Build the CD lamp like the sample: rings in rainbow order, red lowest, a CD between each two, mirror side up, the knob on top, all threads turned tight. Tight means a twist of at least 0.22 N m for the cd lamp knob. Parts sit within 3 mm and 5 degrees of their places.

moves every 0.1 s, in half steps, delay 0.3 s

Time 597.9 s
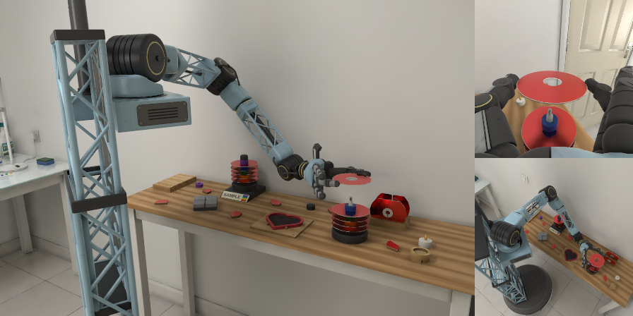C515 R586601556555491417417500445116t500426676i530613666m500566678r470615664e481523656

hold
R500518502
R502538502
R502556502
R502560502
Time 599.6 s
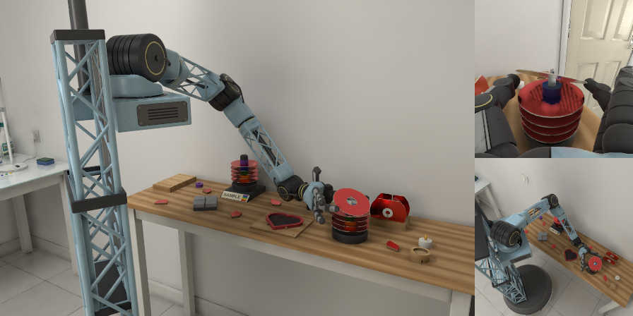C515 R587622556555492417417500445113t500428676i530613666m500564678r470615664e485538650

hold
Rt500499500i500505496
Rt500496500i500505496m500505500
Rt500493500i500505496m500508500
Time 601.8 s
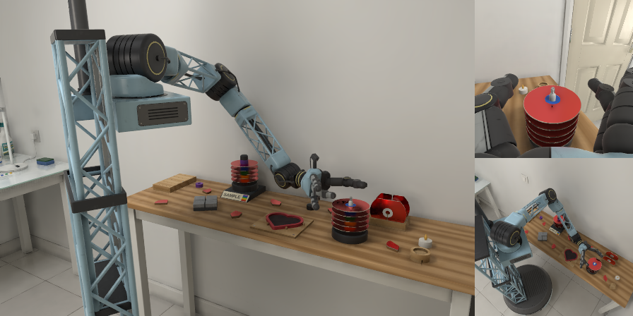C515 R585609561558494419419500442125t500424676i530620661m500573678r470625656e480528655

R448468590510470510500m500489500
R449476585511468512500t500506500m500489500
R455484580511466512500t500506500m500489500e369480519
R456486578511466514500t500507500m500489500e364490512
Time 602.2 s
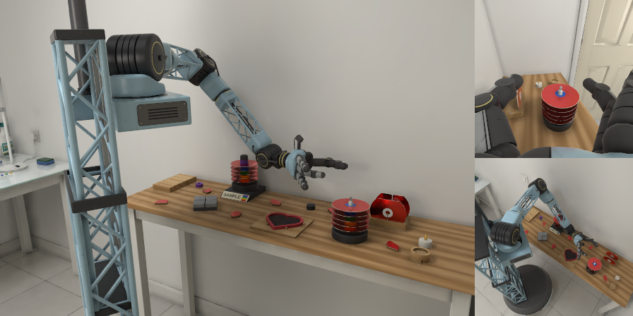C515 R575598579571502429429500429103t500435676i530623659m500561678r470625657e460513664

R456488576509466515500t500508500m500488500
R458490576507466515500t500509500m500489500
R464492564507470513500t500509500m500495500
R469496551504476511500t500509500m500496500
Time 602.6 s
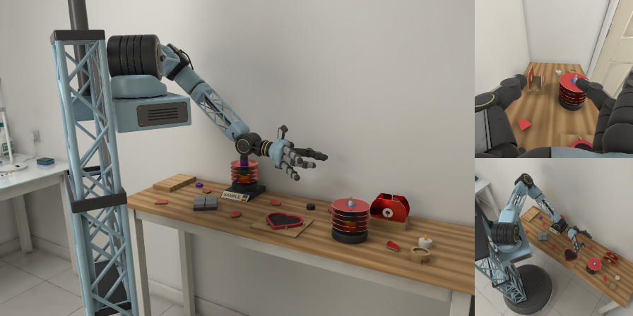C515 R566595596585514449448500414083t500441676i530623659m500548678r470625657e433508669

R474496544504478509500t500510500e409536481
R474494542502478510500t500501500e443496489
R469494541502478510500t500503500i500500499m500492499r500498501e484442501
R470496545502478512500t500502500i500502498m500499500r500500499e512412508
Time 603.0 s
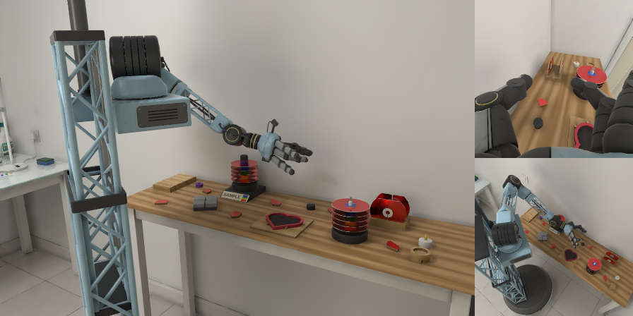C515 R559594610591524468467500406066t500451676i530623659m500540678r470625657e408511667

R467496551503476514500t500505500m500501500r500501499
R457492559503470516500t500501500m500502500
R448492567501466518500t500503499i500502498m500496499r500499502
R446492568500464518500t500503500i500504496m500501500r500500501e522396488
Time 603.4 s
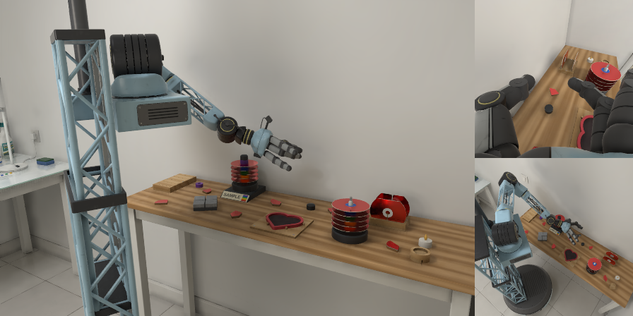C515 R554593618593531481480499402058t500454676i530621661m500535678r470623658e402504666

R444492566499464516500e518404486
R441492564499464516500e521410484
R441490563498464519500e520412480
R440492559496464519500e518416478
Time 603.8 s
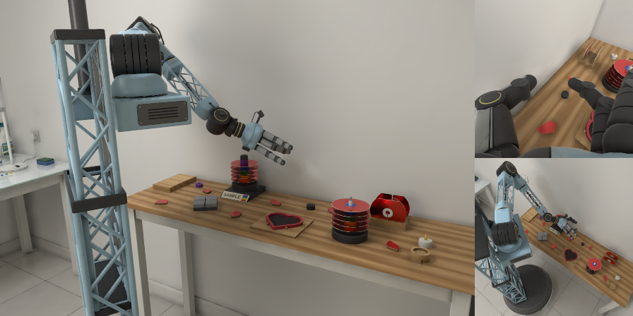C515 R542592633590543505506499400055t500458676i530621660m500536678r470624658e406481665

R436490559495464517500e520420476
R436490557493464516500e519424474
R435492555491462516500e531420471
R435492552491464516500
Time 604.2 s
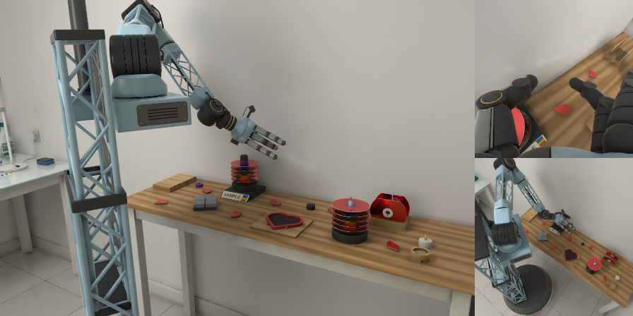C515 R531591645582553523527499404056t500459676i530621660m500538678r470624657e409464661

R435490552491464516500
R430490550489464514500
R428490549489464514500e517436464
R428492547489464514500e514442467
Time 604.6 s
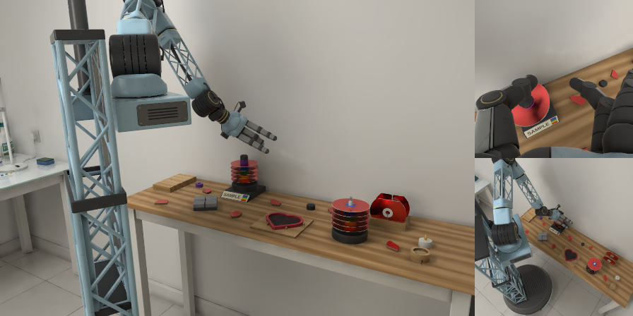C515 R515590659565564540553498415056t500459676i530622660m500538678r470625657e412448656

R427494545486464513500
R427494543486464511500
R427498543486464511500e518452468
R427502545484464511500e519460472
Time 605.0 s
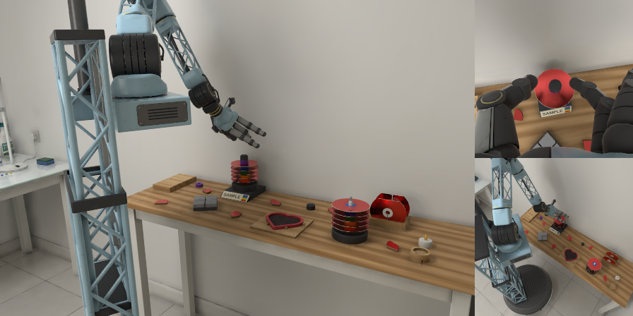C515 R499588669547574548573498432056t500459676i530622660m500538678r470625657e415435649

R427508545483464509500
R424516548483464507500
R422528548483464505500
R418542549485466505500e508512511
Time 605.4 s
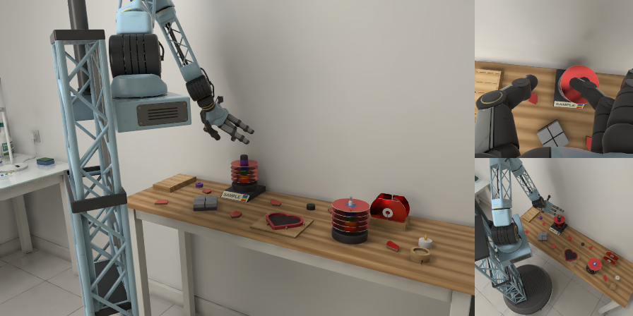C515 R485588677532581550586497450056t500459676i530622660m500538678r470625657e416426643

R421558546487472505500e499534525
R430574540489476504500e491554538
R441586534491482504500
R454598525494488501500
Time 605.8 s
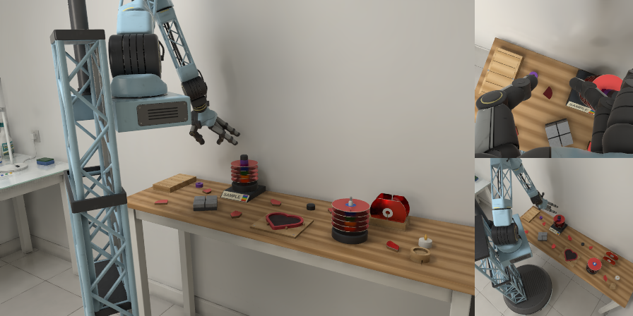C515 R466596688515588545597496476056t500459676i530622660m500538678r470625657e418425642

R467602517498494500500e474598552
R478602510e471602549
R489588504e477590539
R496566501e485568527
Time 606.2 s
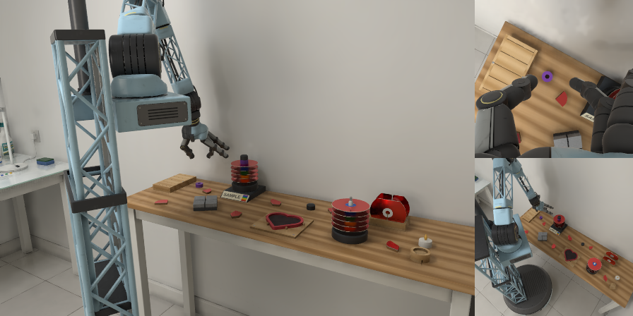C515 R454615695509591541599496487056t500459676i530622660m500538678r470625657e415439651

R500538498e493544516
R502516498e497520507
Re498504500
hold
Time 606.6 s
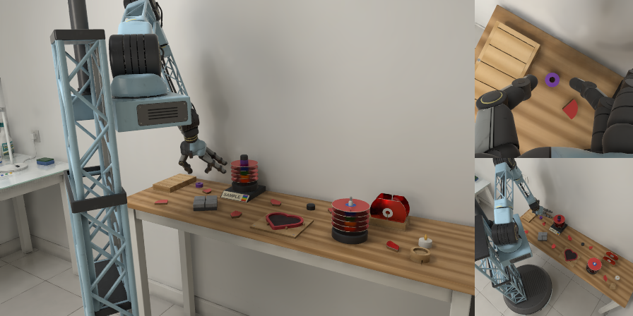C515 R452630696508591541599497488056t500459676i530622660m500538678r470625657e411457659

hold
R500518500t500503500i500503497m500497500
R500536500t500505500m500495500
R500548500t500505500e493548516
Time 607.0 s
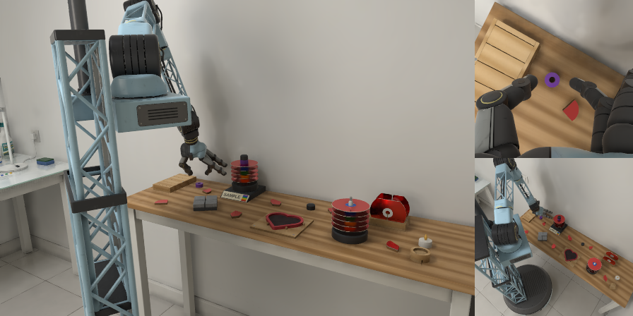C515 R452632696508591541599497488056t500459676i530622660m500538678r470625657e410460660

R498546500t500501500m500499500e491548514
R498540498t500504499i500502498m500494499r500497502e494542511
R500530498t500502500i500504496m500499500r500501500e495530507
Rt500502500i500504496m500498500r500501500e496516503
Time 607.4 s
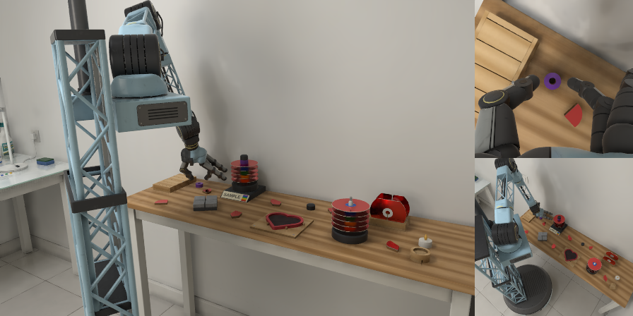C515 R452640696508591541599497488047t500463676i530621661m500534678r470625657e410465662

R500504498t500505499i500502498m500494499r500497503
Rt500501500i500505496m500500501r500499500
Rr500501499
Rt500500501m500500501
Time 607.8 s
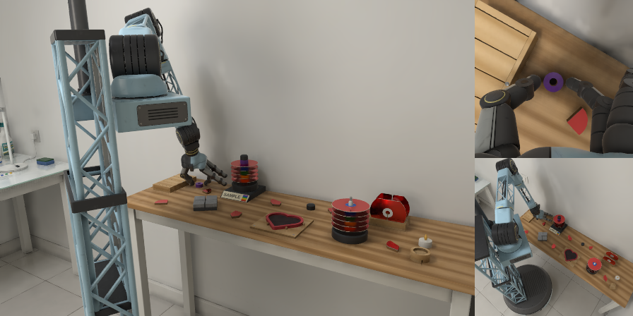C515 R452645696508591541599497487043t500465676i530620661m500531678r470625656e409472664

Rt500504501m500495500
Rt500505500
Rt500505500m500494500
Rt500502500m500499500r500502498
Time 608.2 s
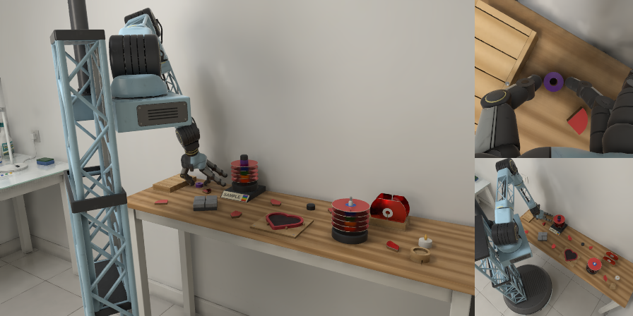C515 R452645696508591541599497488040t500467676i530623659m500530678r470622659e409472664

Rt500503499i500501499m500495498r500501499
Rt500506498i500498502m500491497r500498502
Rt500508497i500493506m500488496r500494505
R500496500i500491507r500491507
R500478500t500508498i500491507m500488497r500491507
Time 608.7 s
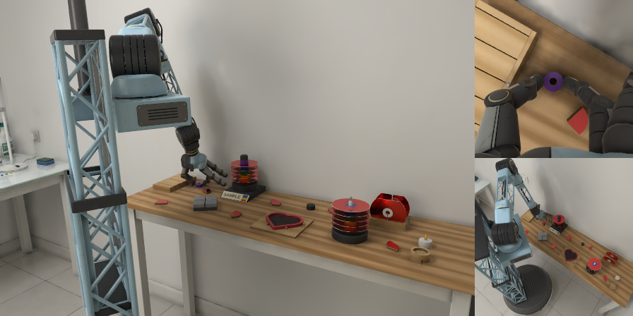C515 R452645696508591541599497488032t500470676i530623659m500526678r470622659e409472664

R502456500i500493505r500494504e506454489
R504426497i500494504r500497502e510426480
R505404495m500488496e514404469
R511390492i500495503r500496502e519390460
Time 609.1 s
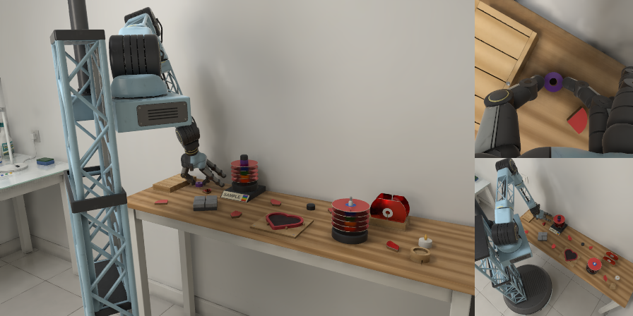C515 R452643696508591541599497488030t500472675i530614666m500525678r470612668e409471663

R516390487i500495503r500497502e530388453
R525390483i500495503r500497502e539388450
R532392477i500496502r500496502e546392444
R541398470r500498501e554398441
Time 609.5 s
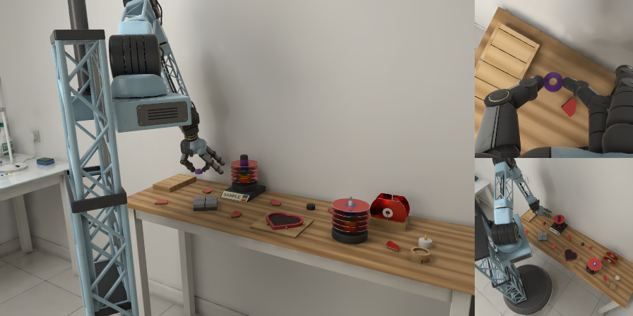C515 R453625695508591542599497487030t500472676i530607670m500525678r470608670e411453657

R551408459i500497501r500499500e559408437
R564422451498502500500i500497501r500498501e564422441
R572434443498506500500i500496502r500497501e565434447
R579452438498510500500i500496502r500496502e563452457
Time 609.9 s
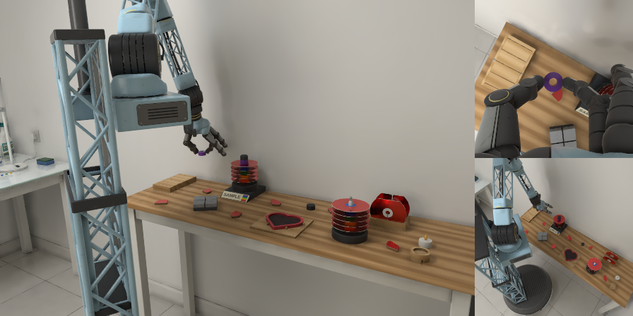C515 R459603690509591542599496487030t500472676i530602673m500524678r470603673e420430646

R585468432500514502500e559470468
R589486432500518500500i500497501r500496502e553486481
R590496429500520500500e551496490
R588504430500522500500e551506498
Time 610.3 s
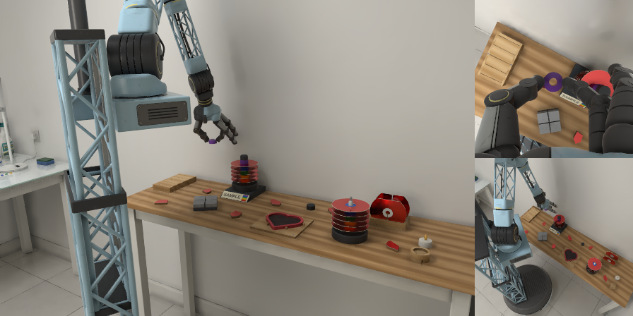C515 R473589679510591541599496484030t500471676i530598675m500524678r470600674e432416635

R588510428498524500500e551512502
R585510426498524500500e552514504
R585512424500524498500
R583512423500522498500
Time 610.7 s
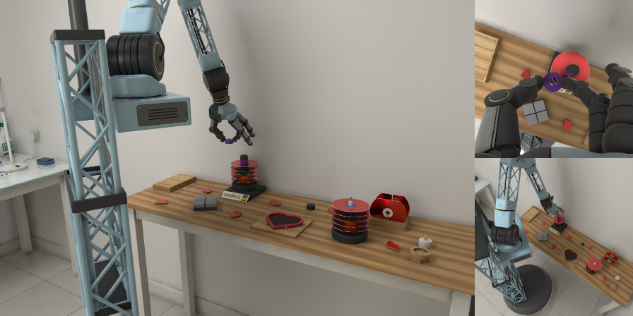C515 R492587664515591539595497470030t500472676i530595676m500524678r470597676e443415632

R582512421500522500500e562518496
R582510421500524500500e562516494
R580510417500524498500e562518492
R578510418500524498500e563518490
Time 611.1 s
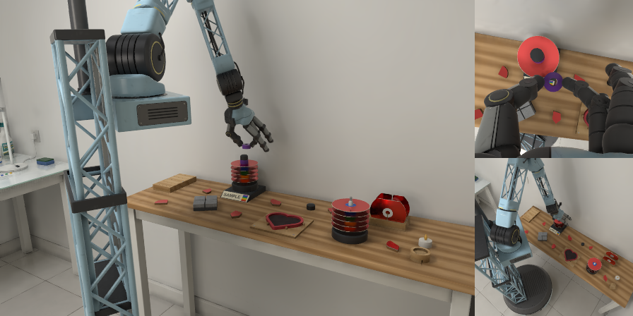C515 R509590648521591536589497455030t500472676i530594676m500524678r470597676e455418633

R575512416500524500500e563520488
R573512414500524500500e564520485
R573510412498522498500e566520481
R570510411498522498500e567518477
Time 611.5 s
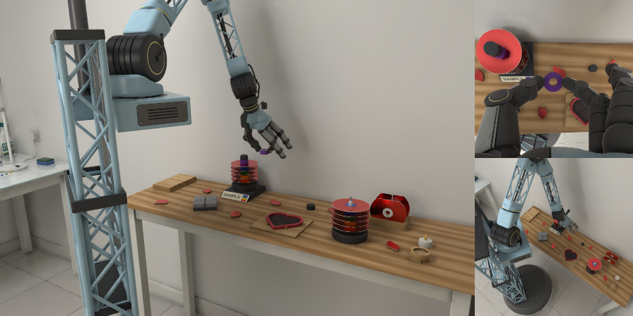C515 R526592631527591532580497440030t500472676i530595676m500524678r470597676e469422631

R568510409500524500500e566520475
R565512408500524500500e566522471
R565510408500524500500e565520467
R563510406500524500500e564520465
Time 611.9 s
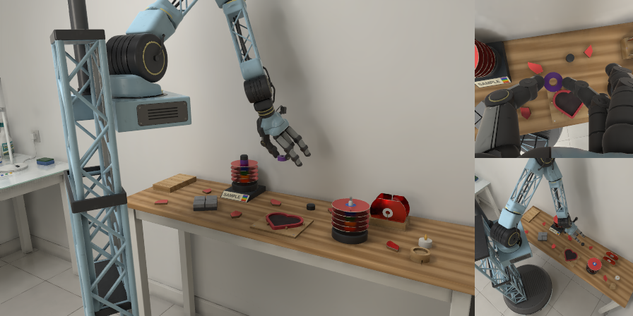C515 R541594613532591527569497428030t500472676i530595676m500524678r470597676e483426626

R563510406500522498500e564520461
R563512406498522498500e561524459
R563514406498520500500e563524455
R563514406500518500500e564526451
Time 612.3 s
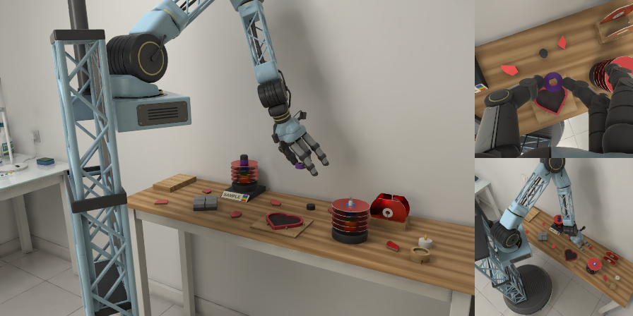C515 R555597594536591521556497417030t500472676i530595676m500524678r470597676e497430619

R563516406500514498500e563528449
R558520411500508498500e561532449
R552522421500506500500e556534452
R538524442e542534467
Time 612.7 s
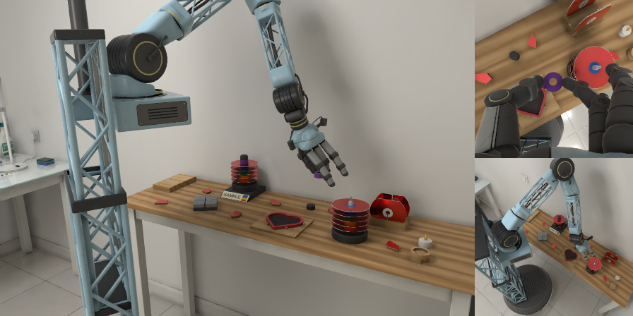C515 R568599574539591516543497410030t500472676i530595676m500524678r470597676e511434609

R524522465
R509514486
hold
R500500500
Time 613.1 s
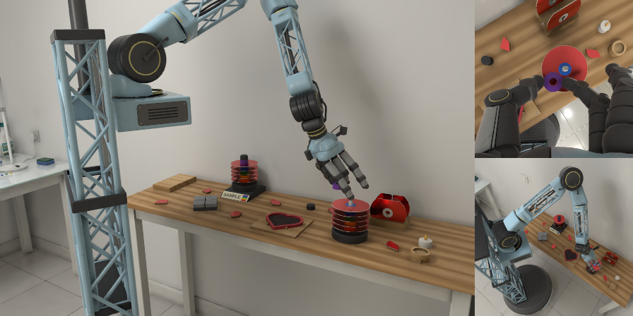C515 R579604558539591514539497408030t500472676i530595676m500524678r470597676e523441599

hold
R502500500
R518502497
R533504493
R537510493
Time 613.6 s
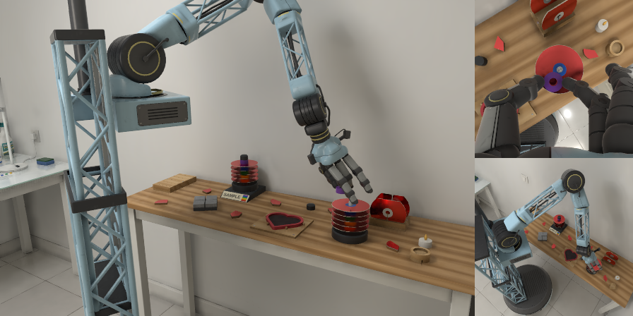C515 R580606556540591514539497408030t500472676i530595676m500524678r470597676e525443598

R531516494
R516520497e513526504
R506524499
R500526500
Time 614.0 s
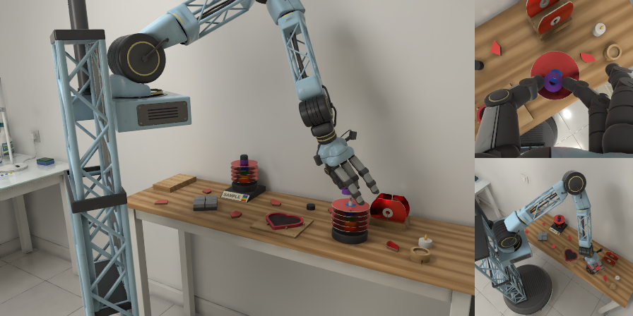C515 R585607555539591514539497408030t500472676i530595676m500524678r470597676e527444596

R500526500
R500524500
R500520500
R498512500
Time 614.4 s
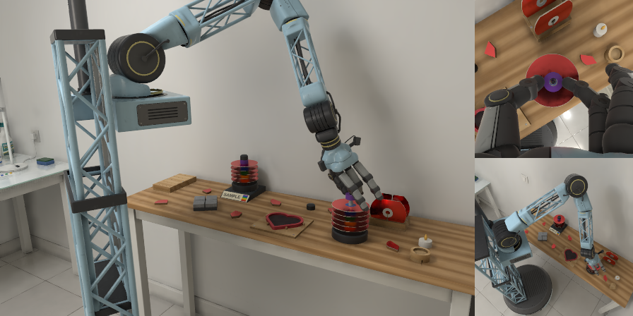C515 R587612554539591514539497408030t500472676i530595676m500524678r470597676e529450596

R500504500
hold
hold
Rt500504499m500494498
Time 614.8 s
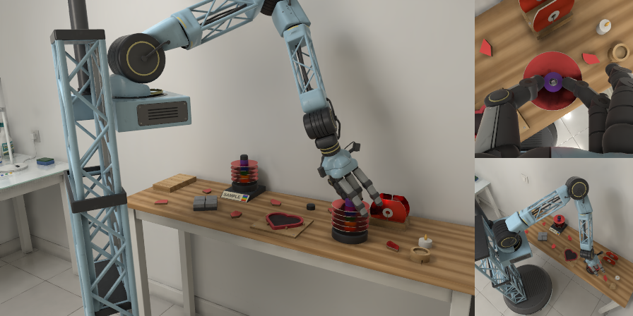C515 R587616554539591514539497408030t500472676i530595676m500524678r470597676e531454597

Rt500499500m500499500
Rm500501500
Rt500499500
Rt500499500m500501500
Rt500499500m500501500
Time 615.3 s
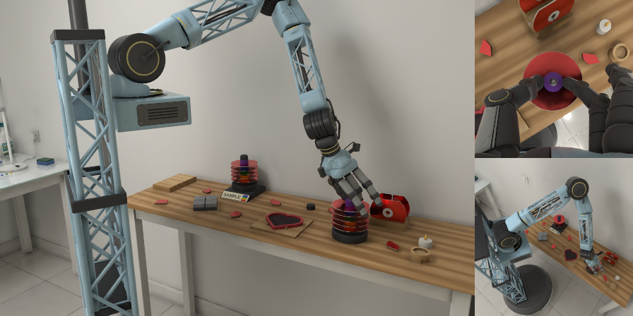C515 R587616554540591514539497408032t500470676i530595676m500525678r470597676e531454597

Rt500496500m500503500
Rt500497500
Rt500499500i500514493m500503500r500513493
Ri500520489r500517490
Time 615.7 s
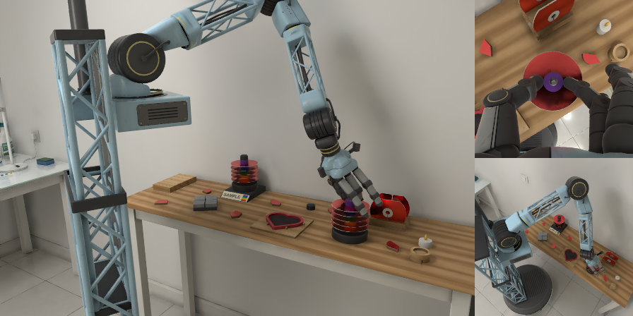C515 R587616554540591514539497408034t500469676i530595676m500527678r470597676e531454597

R500488500t500498500i500522486m500503500r500520487
R500470500t500494500i500514490m500506500r500514490e487474498
R496444503496490499500t500492500i500511492m500508500r500511491e474452503
R490424510487474498500i500507494r500507494e457436510
R483424520482460500500e449436522
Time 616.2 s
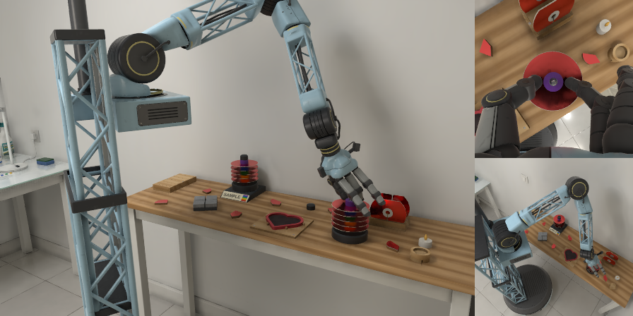C515 R587616554540591514539497408040t500467676i530613666m500531678r470612667e531453596

R475444529478448500500i500502498e450458536
R470470534475442499500i500504496r500501499e458482547
R468492537475438499500e464502554
R468506537478438500500e470516557
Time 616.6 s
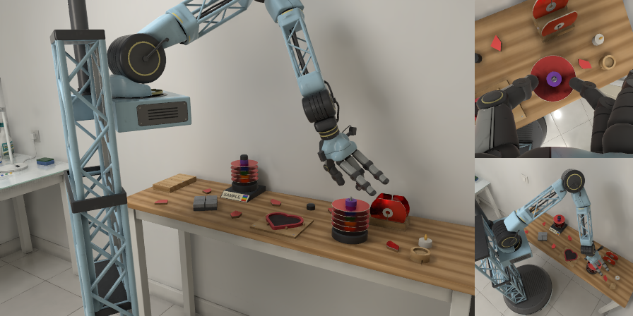C515 R585602556538591513553490416055t500460676i530622660m500538678r470624658e523441599

R468514537478438500500i500503497
R470520534478440500500
R470522534478440500500i500503497
R474524534480438500500e476534554
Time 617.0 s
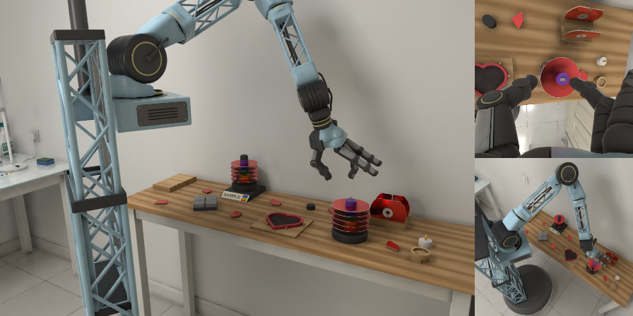C515 R579599564533593513583478449056t500459676i530622660m500538678r470624657e515441610

R476524535482438501500e476538554
R479526539482438501500i500503497
R483524538482438501500
R485526540482438501500e476534543
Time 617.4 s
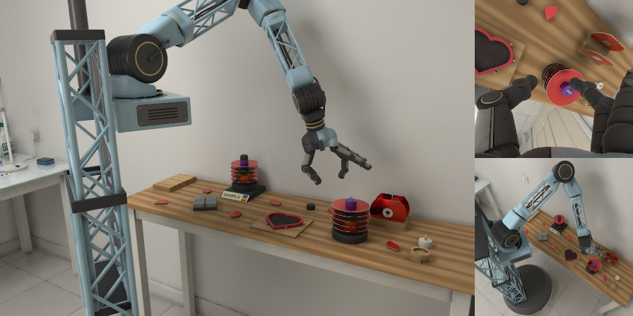C515 R574602570528595512596473488056t500459676i530621660m500538678r470624657e510447621

R488526541484438503500i500503497e474536544
R488526541484438503500e475538540
R490524543486438503500i500503497e476536535
R492524542486436503500i500503497
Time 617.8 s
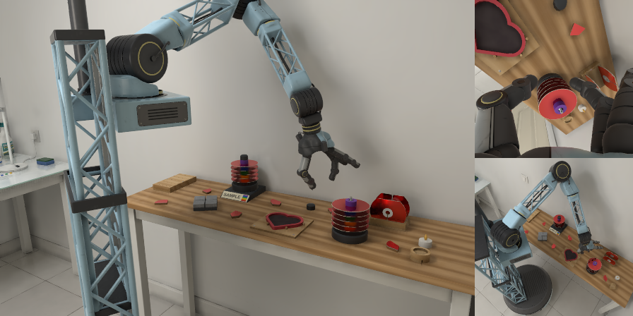C515 R569608579521597510588476541056t500459676i530620661m500538678r470624657e505454630

R494524542486436503500i500503497
R494526542487436505500i500503497
R498524543489438504500e481534526
R498524543491438506500e481536526
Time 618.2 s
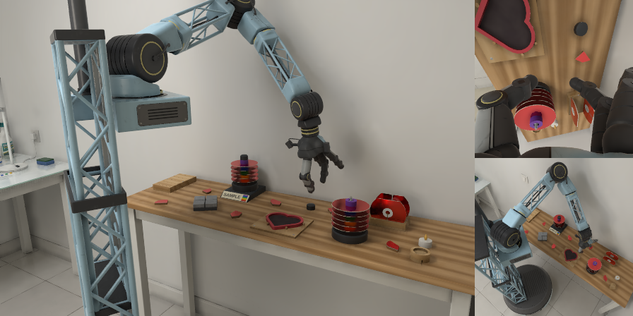C515 R567614587515599508561485578056t500459676i530618663m500538678r470624657e500461638

R498524543491436506500
R499526545491436506500i500506495
R501528547493436505500
R503530555495438505500
